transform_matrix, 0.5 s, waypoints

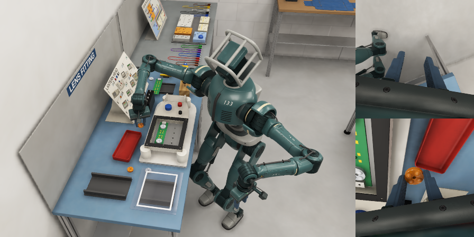R 428 -310 129, -5 -15 -99, 92 -38 1, 33. L 399 422 173, 1 -1 -100, 100 -1 1, 38. Base. Camera 1060 840 1364, -45 -58 -68, -77 63 -2
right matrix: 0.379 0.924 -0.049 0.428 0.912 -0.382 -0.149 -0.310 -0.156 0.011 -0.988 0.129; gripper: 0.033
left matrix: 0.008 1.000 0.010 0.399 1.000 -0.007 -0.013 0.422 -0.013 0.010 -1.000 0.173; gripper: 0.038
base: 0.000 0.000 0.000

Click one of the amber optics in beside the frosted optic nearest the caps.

right matrix: 0.683 0.723 -0.106 0.367 0.713 -0.691 -0.118 -0.250 -0.159 0.005 -0.987 0.135; gripper: 0.000
left matrix: 0.007 1.000 0.010 0.399 1.000 -0.007 -0.013 0.422 -0.013 0.010 -1.000 0.173
